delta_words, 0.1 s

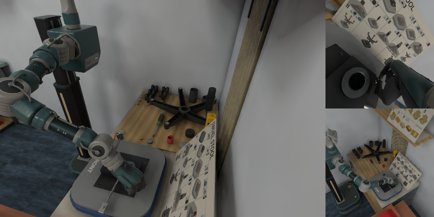R -99 647 383, -4 99 -14, 97 0 -26, 0, tips 18 38 105, 18 58 109, 6 44 64, -10 42 57, -21 41 52. Base. Camera 1429, 1 57 82, 100 -2 0

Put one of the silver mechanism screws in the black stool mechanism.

R right 0t500502499i500497498m500500500r499500500l500500500 B500500500
